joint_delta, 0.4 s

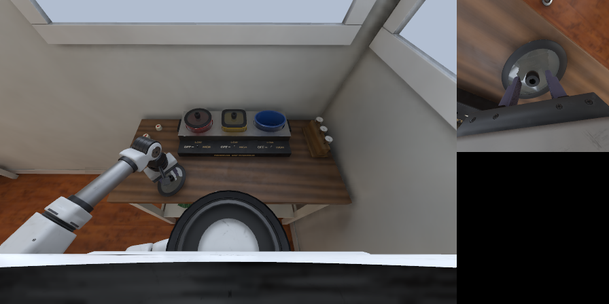R joints -106 90 107 127 100 77 113, 510 253 832, 0 0 -100, -70 71 0, 50. Torso joints 676. Base. Head 0 57. Camera 240 0 1454, 54 0 -84, 0 -100 0

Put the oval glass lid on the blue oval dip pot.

R500500500500500500496462
